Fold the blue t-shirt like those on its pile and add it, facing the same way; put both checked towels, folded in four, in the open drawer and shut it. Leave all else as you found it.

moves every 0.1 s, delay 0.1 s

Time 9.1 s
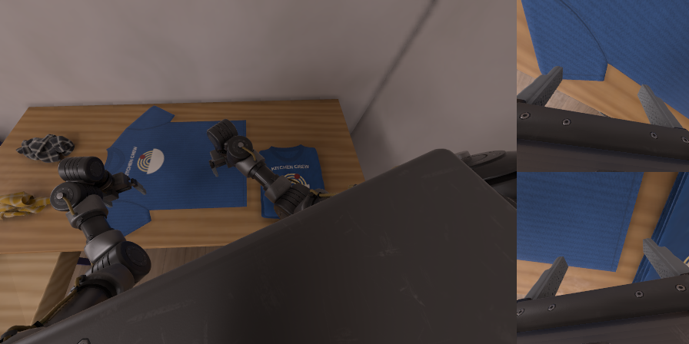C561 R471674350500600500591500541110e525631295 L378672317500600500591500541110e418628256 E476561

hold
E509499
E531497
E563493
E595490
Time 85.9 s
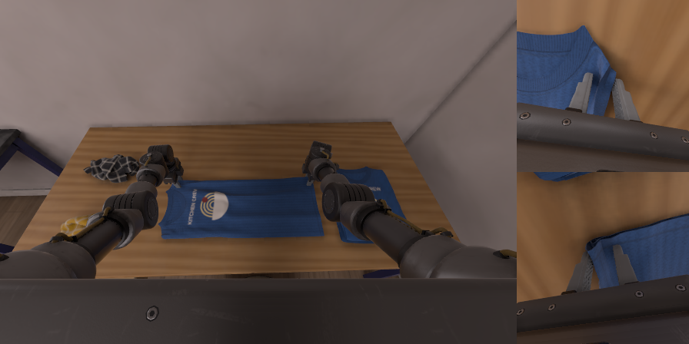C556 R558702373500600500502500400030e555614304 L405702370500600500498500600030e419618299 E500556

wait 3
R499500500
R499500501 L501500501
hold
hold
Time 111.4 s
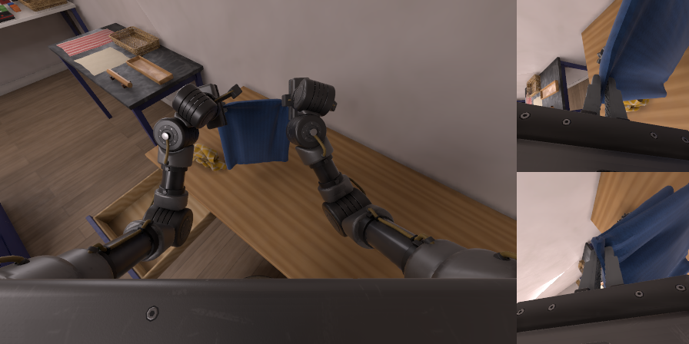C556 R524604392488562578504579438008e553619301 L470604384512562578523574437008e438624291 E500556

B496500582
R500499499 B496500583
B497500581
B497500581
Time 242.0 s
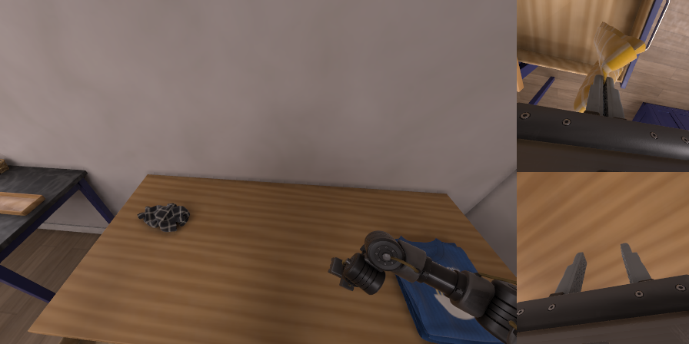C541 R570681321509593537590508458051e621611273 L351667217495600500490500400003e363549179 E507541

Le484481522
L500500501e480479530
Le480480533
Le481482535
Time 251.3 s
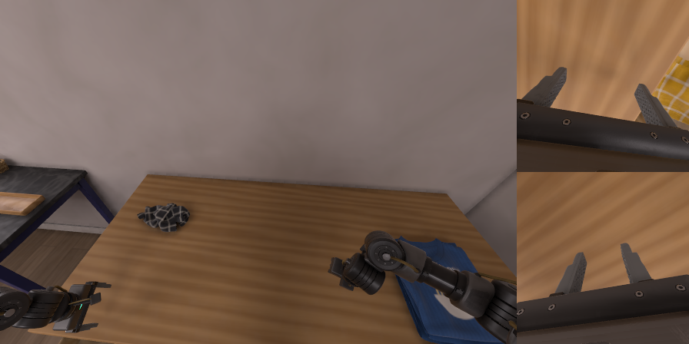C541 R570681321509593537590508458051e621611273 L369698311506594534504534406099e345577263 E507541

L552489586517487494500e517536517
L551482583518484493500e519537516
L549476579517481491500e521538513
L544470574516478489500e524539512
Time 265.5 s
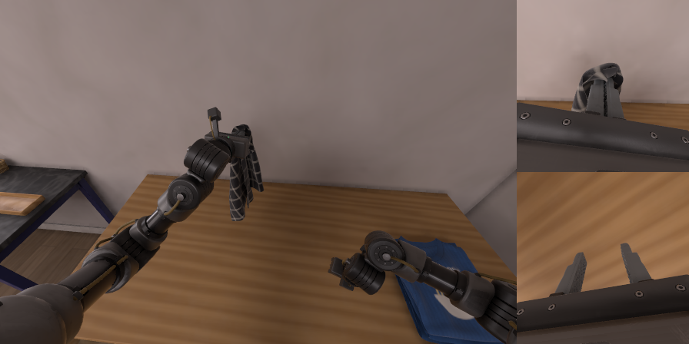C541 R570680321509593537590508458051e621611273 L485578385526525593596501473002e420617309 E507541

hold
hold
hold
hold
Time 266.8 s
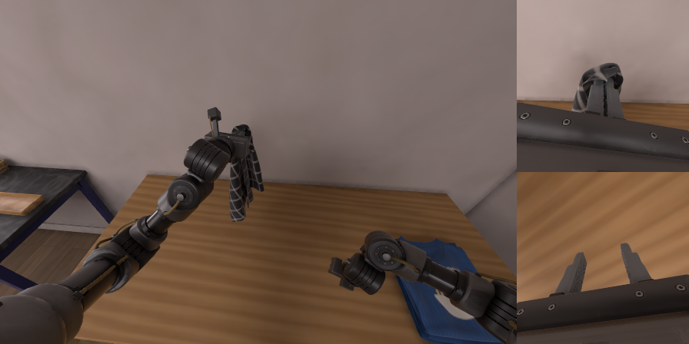C541 R570680321509593537590508458051e621611273 L485578385526525593596501473002e420617309 E507541

hold
hold
hold
hold
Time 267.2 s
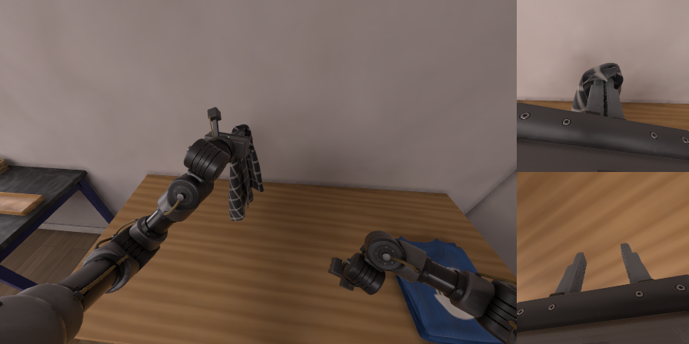C541 R570680321509593537590508458051e621611273 L485578385526525593596501473002e420617309 E507541

hold
hold
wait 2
R499500500
R495501500500499501500
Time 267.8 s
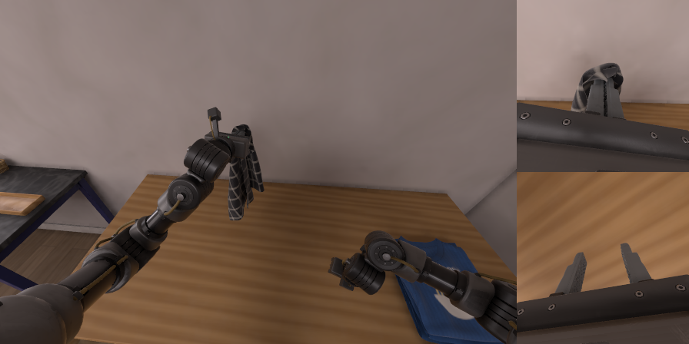C541 R570681321509593537590508458051e621611273 L485578385526525593596501473002e420617309 E507541

R488502500500497502500
R481504499499494503500
R474504500499492504500
R467504501499491506500
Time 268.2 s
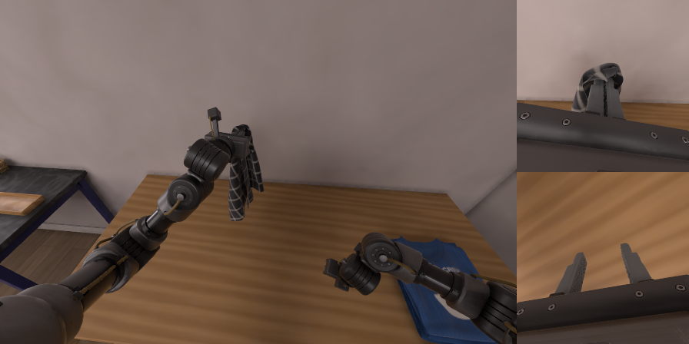C541 R560682322501593536594512467051e618613273 L485578385526525593596501473002e420617310 E507541

R461504501500489507500
R455503501501487508500e487515494
R450501501502485509500e484518492
R447499503504485510500e483518492
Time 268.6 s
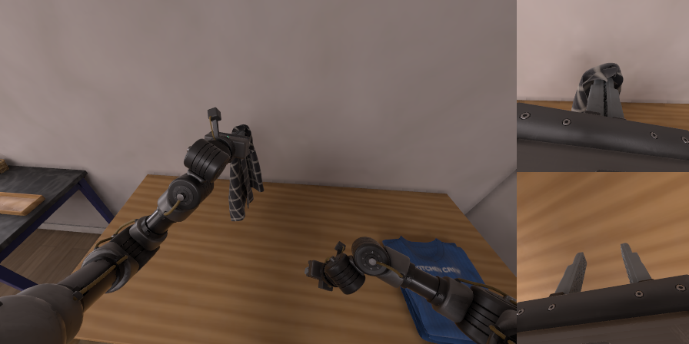C541 R540684322482592536596524487051e612619272 L485578385526525593596501473002e419617310 E507541

R445496505506484511500e481519491
R444492507508484511500e480519490
R444488510510485511500e478519488
R447484512513486511500e477520486
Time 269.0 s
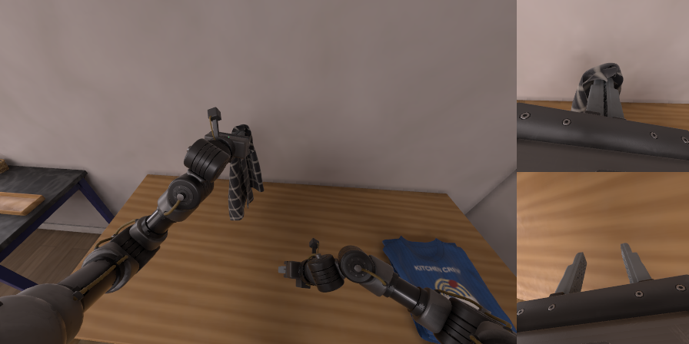C541 R515680326459582540591539513051e603628268 L485578385526525593596501473002e419617309 E507541

R450481514515487510500e476520485
R456480517517489509500e475519484
R463478520519492507500e475518482
R470478521520494505500e474517481
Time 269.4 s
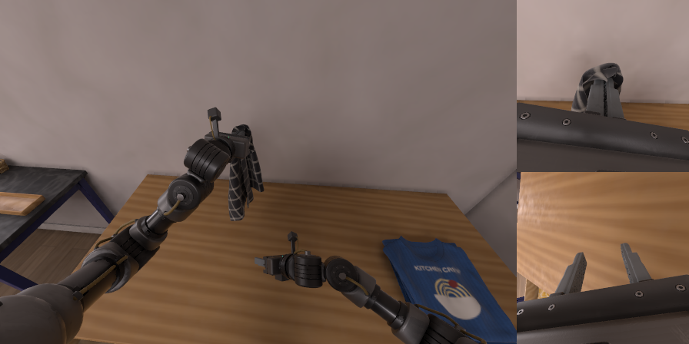C541 R499672333444567550583543535051e592636262 L485578385526525593596501473002e420617309 E507541

R478479521520497503500e475515481
R485480522520499501500e475514480
R492483522520502499500e475513480
R498486520518504497500e476511480
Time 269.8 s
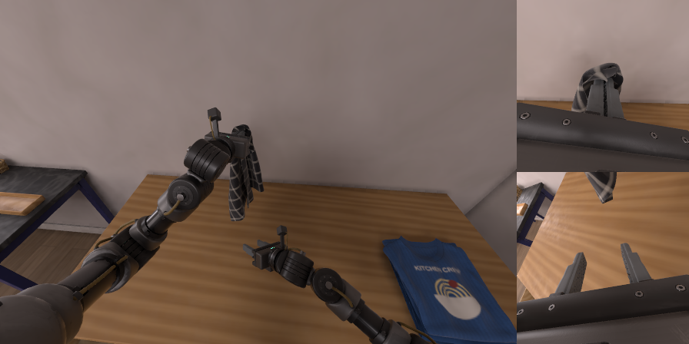C541 R492664342442549565581532548051e581642255 L485578385526525593596501473002e420617309 E507541

R504489518516505495500e477509481
R508492516515506494500e478508482
R510496513513506493500e480507484
R512498510510507492500e482505486
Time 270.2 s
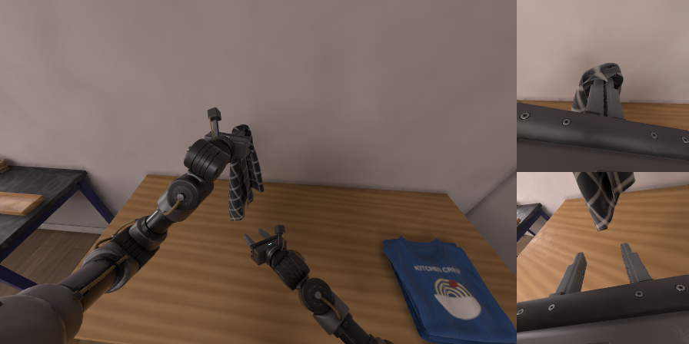C541 R494660350451538579587514547051e572645247 L485578385526525593596501473002e420617310 E507541

R512499508508506492500e484504488
R511500506506505493500e486503489
R510501504504505495500e489502491
R508501503503504496500e492501494
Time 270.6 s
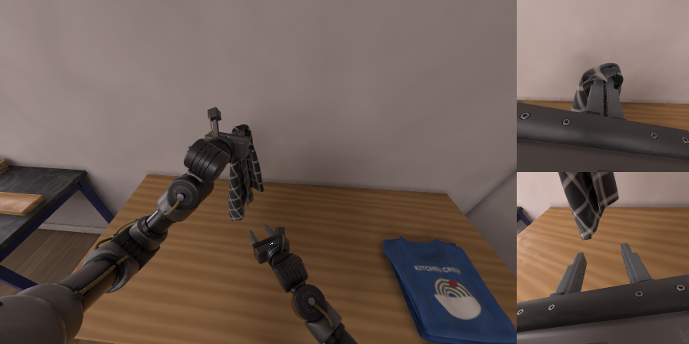C541 R500660353463535586592500540051e566646243 L485578385526525593596501473002e420617310 E507541

R505501502502502497500
hold
hold
R499499501500501500495
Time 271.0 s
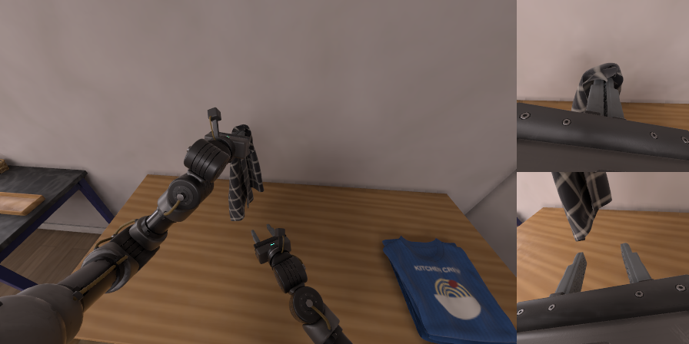C541 R500661353464534587592498539051e565646242 L485578385526525593596501473002e419617309 E507541

R491494512501505501500
R483490522501508501500
R486493516500506500500e479495516
R495498506500503500500e502497514
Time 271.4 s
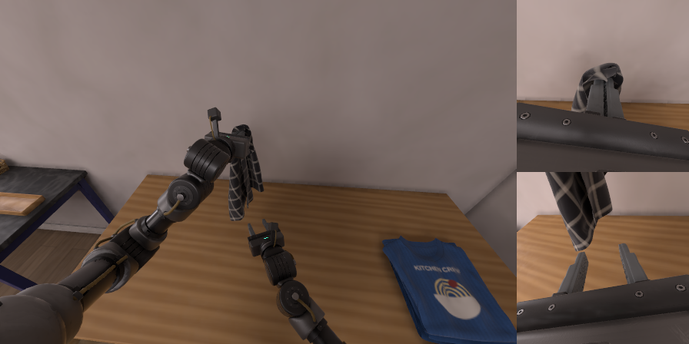C541 R496658359471533590595498531046e556645247 L485578385526525593596501473002e420617310 E507541

R501500501500501500496e512498512
R497496508501504501500e496495515
R489493518501508501500
R487494516501506501500e480492518
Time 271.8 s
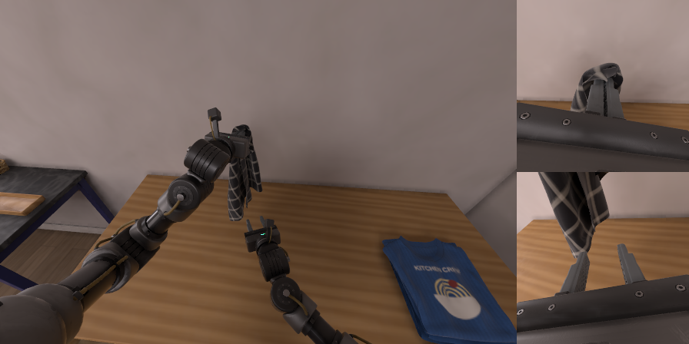C541 R493657364477532592597499525042e552643254 L485578385526525593596502473002e418617310 E507541

Re503494518
R499500501e515495519
Re516494520
R502499504500502500496e506493519
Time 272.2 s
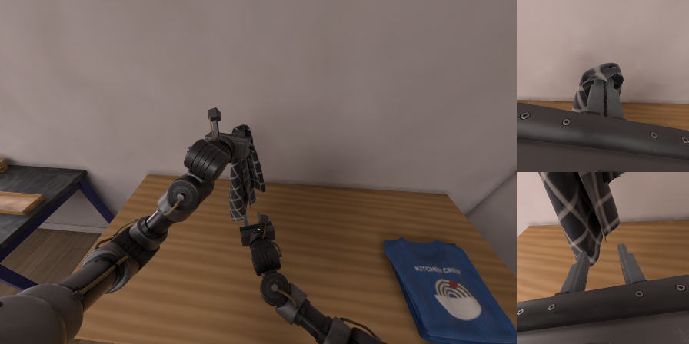C541 R492656365479531593597499522042e556640262 L485578385526525593596501473002e419617309 E507541

R497498513500507501500e485492516
R491497519500508501500e476490515
R491498520e483490516
R495499518e492491514
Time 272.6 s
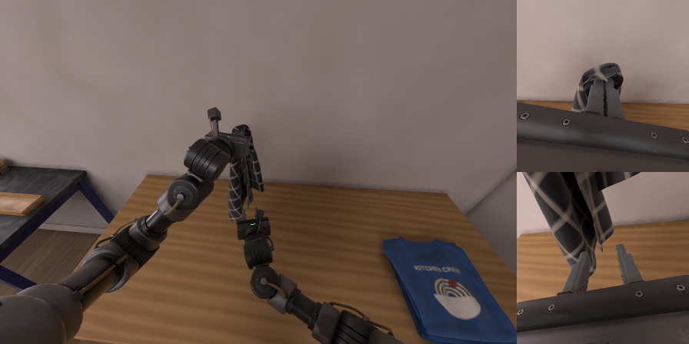C541 R490655372486531594599500515038e551636269 L486578385526525593596501473002e420617309 E507541

R499500516
R500500515
R499501515
R498502514
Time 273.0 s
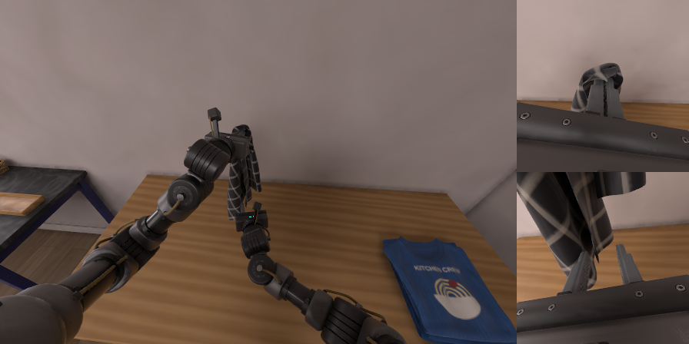C541 R489656380486531594599500515038e547633274 L485578385526525593596501473002e419617310 E507541

R498503512
R500503509
hold
hold
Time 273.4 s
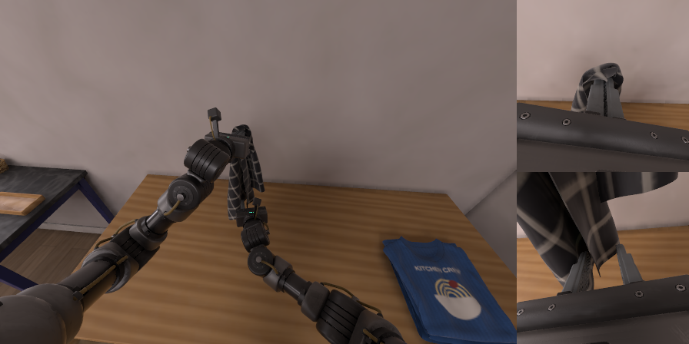C541 R489656383486531594599500515038e546631276 L485578385526525593596501473002e420617309 E507541

hold
hold
hold
hold
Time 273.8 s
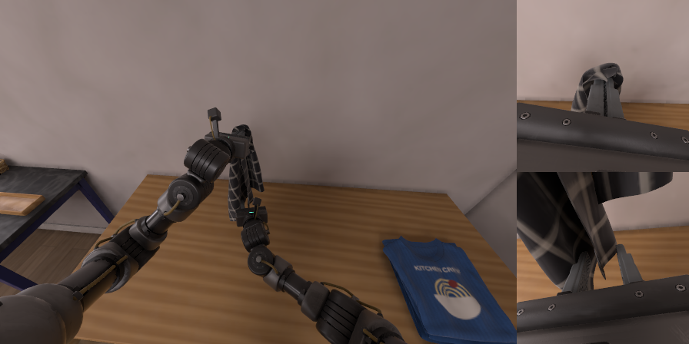C541 R489656383486531594599500515038e546631276 L485578385526525593596501473002e420617309 E507541

hold
hold
R500500500
hold
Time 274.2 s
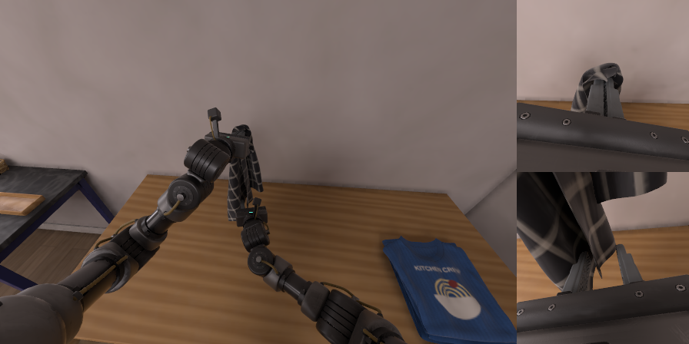C541 R489657383486531594599500515038e546631276 L485578385526525593596501473002e419617310 E507541

hold
hold
hold
hold
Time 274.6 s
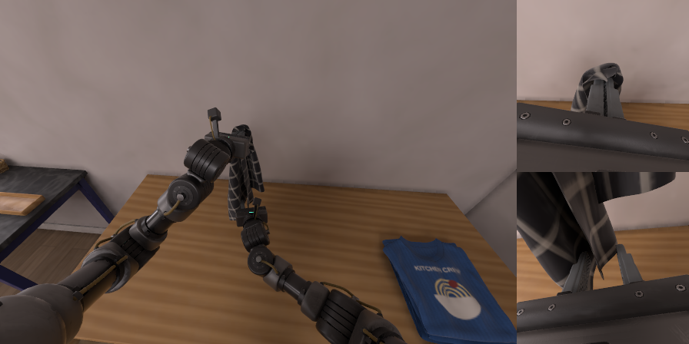C541 R489657383486531594599500515038e546631276 L485578385526525593596501473002e419617309 E507541

hold
hold
hold
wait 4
R500500501500500500462
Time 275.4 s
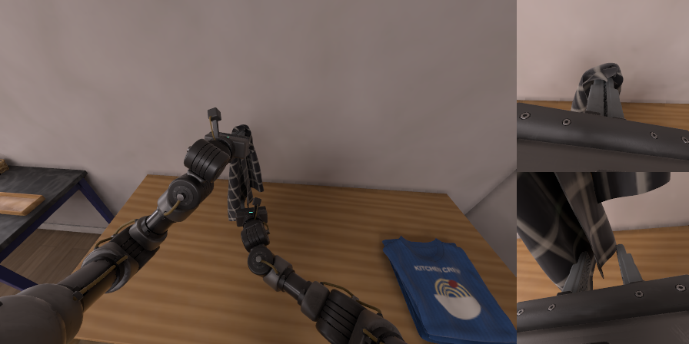C541 R489656383486531594599500515038e546631276 L485578385526525593596501473002e419617309 E507541

R500500502
hold
hold
hold
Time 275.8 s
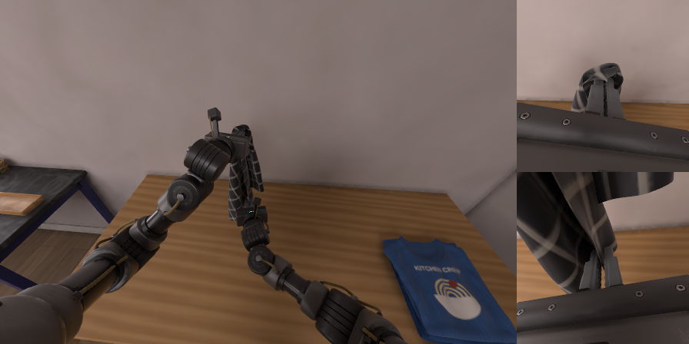C541 R489657384486531594599500515002e545631276 L485578385526525593596501473002e420617309 E507541

hold
hold
hold
hold
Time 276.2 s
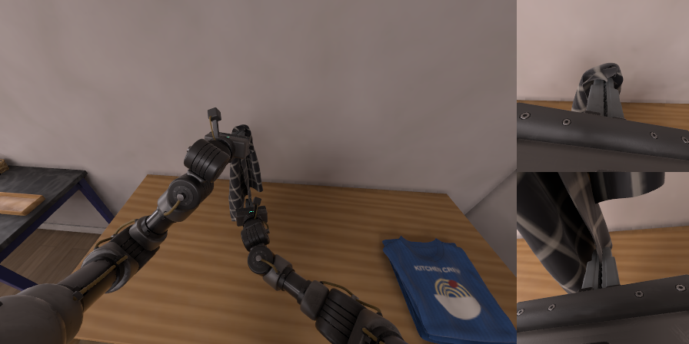C541 R489657384486531594599500515002e545631276 L485578385526525593596501473002e419617309 E507541

hold
hold
R503499499501500499500 L499500500
R515494497500498496500 L494501500499499500500
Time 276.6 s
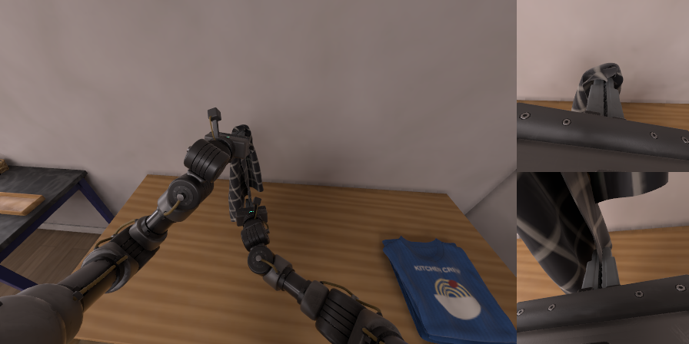C541 R489656384486531594599499515002e546631276 L485578385526525593596501473002e420617309 E507541

R529488494500495492500 L489503500499498500500
R536485493500494490500 L488504501498498501500
R536484493500494489500e549501502 L487504501498498501500
R533483494500494489500 L488506500498497501500
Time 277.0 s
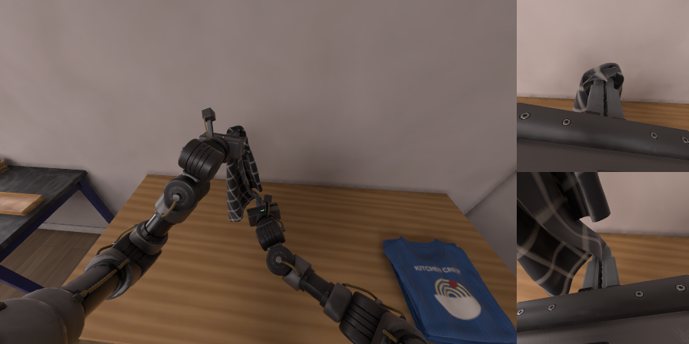C541 R502650381483533593596486522002e564633276 L480580385523528593597501476002e422621306 E507541

R530482495500493489500 L486505501498497501500
R525482496500493490500 L486506502498498501500
R523481496500494490500 L490508500497498500500
R524479497501496488500 L491507500497498501500
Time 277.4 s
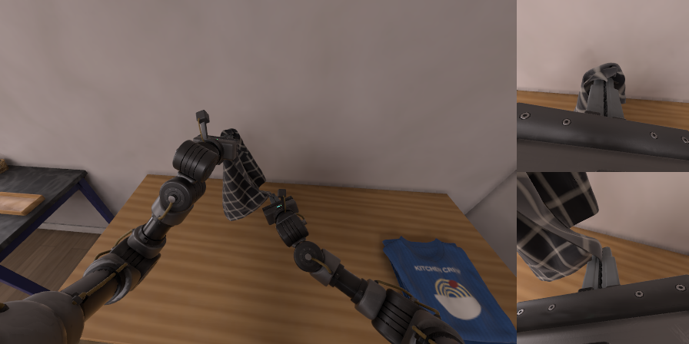C541 R516641379480537591589469532002e581631276 L474583385519532593598502480002e420622305 E507541

R522479498503497486500 L492509500496499501500
R521479498504497485500 L491510500496498501500
R520477499504497486500 L491511500496498501500
R519476498504497486500 L489511500496499502500
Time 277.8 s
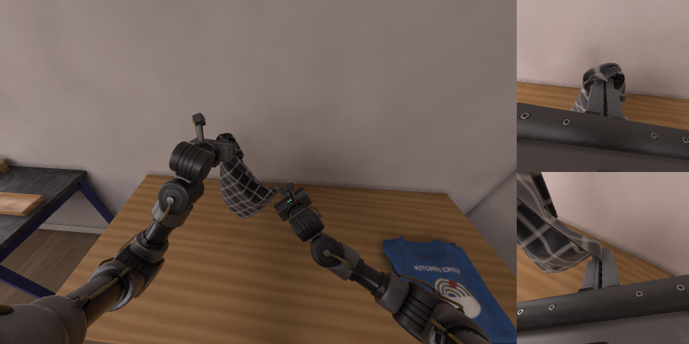C541 R525631378484536592579449534002e591626279 L470588386516538591598502482002e422625302 E507541

R518475498504497485500e522483509 L492513499495499501500
R518475498504497485500e520482510 L493512499495498501500
R516475499503497486500e518483510 L493513499496499501500
R513473499504498486500 L494515499496499501500
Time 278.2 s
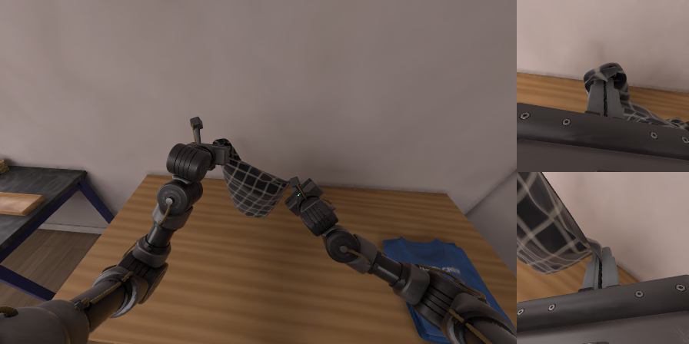C541 R532620377487534593564431534002e600618283 L467594385514544588598502483002e427628298 E507541

R510472499504497486500 L494515500496498501500
R507471500504497486500 L494515500496498502500
R505470500504497486500 L498517499495499501500
R503469500505497487500 L501518498493501502500
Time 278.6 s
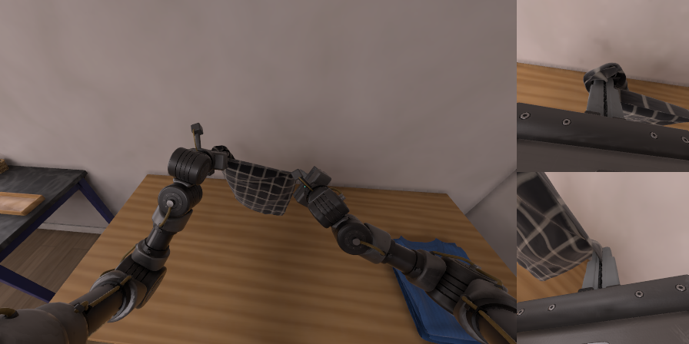C541 R536607377490530595545417531002e606610288 L466601385512551585599503485002e425629297 E507541

R500467500506497488500 L505520497491502503500
R499465500507496488500 L508522498490502503500
R497463500508496488500 L510523498490503503500
R495462500507496488500 L514526497490503502500
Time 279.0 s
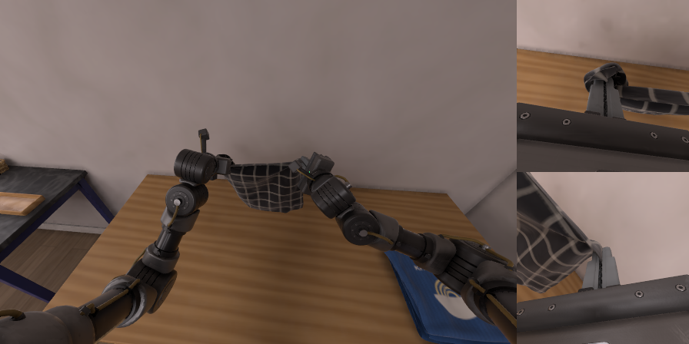C541 R535594377489523597530408525002e608600294 L469610384513562577598505480002e434631295 E507541

R493460501507496488500 L517527497490502503500
R491458501507496489500e500475514 L519528496490503503500
R491461500507496490500e498480512 L518526496491503502500
R495475500505498494500e498491505 L511517497494502501500
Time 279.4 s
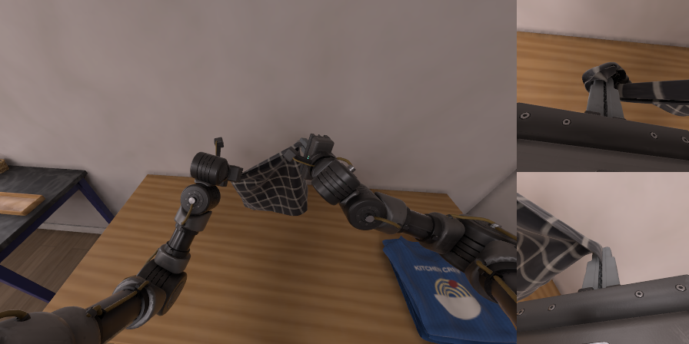C541 R531577377487515598511402516002e607591300 L477621383514573567597504476002e440631294 E507541

Re500498501 L502507499
R501495499
R501496499500500501500e502501498
hold
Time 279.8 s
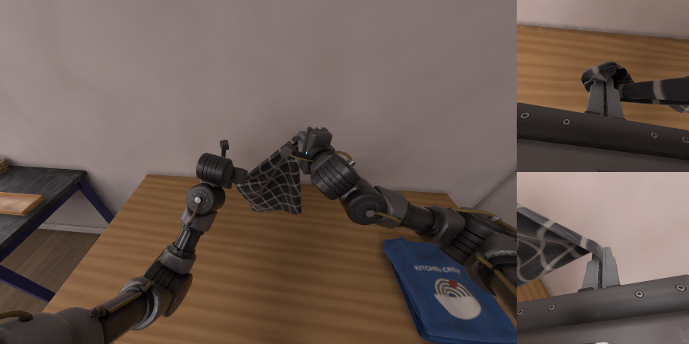C541 R530575377487514598509402515002e607589301 L479622382515574566597503475002e442631294 E507541

hold
L496504501
hold
hold
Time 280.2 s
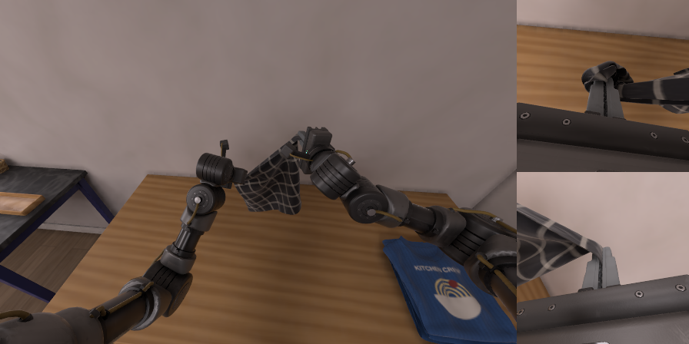C541 R530575377487514598509402515002e607589301 L479622382515574566597503475002e442631294 E507541

hold
hold
hold
hold
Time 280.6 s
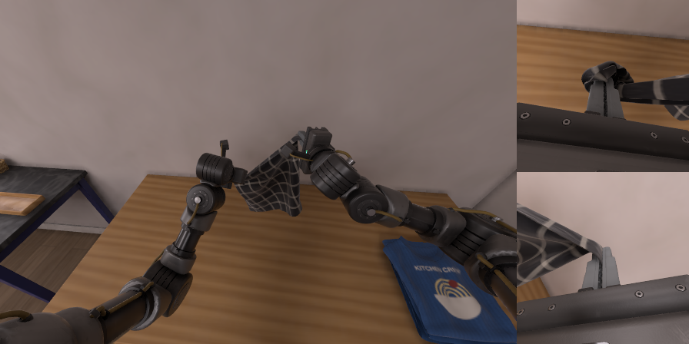C541 R530575377487514598509402515002e607589301 L479622382515574566597503475002e442631294 E507541

hold
hold
hold
hold
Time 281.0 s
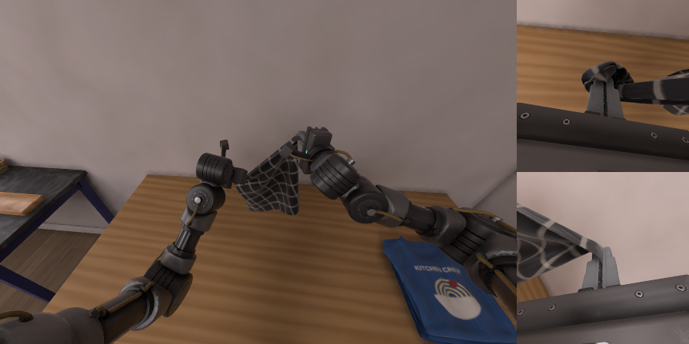C541 R530575377487514598509402515002e607589301 L479622382515574566597503475002e442631294 E507541

hold
hold
hold
hold
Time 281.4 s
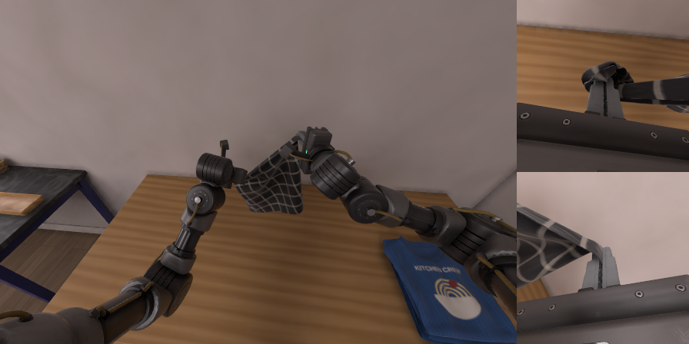C541 R530575377487514598509402515002e607589301 L479622382515574566597503475002e442631294 E507541

hold
hold
hold
hold
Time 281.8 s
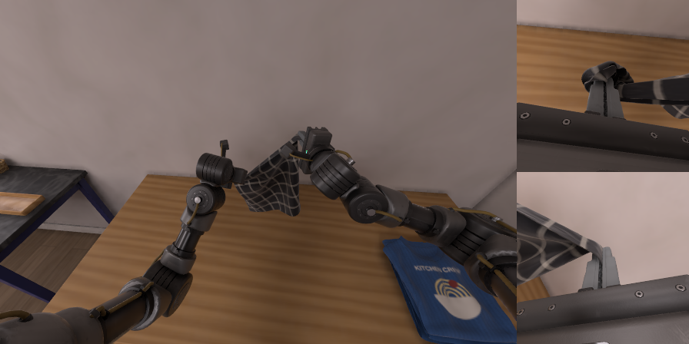C541 R530575377487514598509402515002e607589301 L479622382515574566597503475002e442631294 E507541

hold
hold
hold
hold
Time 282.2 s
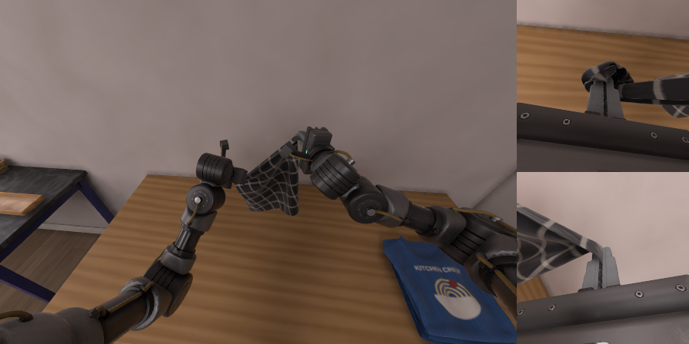C541 R530575377487514598509402515002e607589301 L479622382515574566597503475002e442631294 E507541

hold
hold
hold
hold
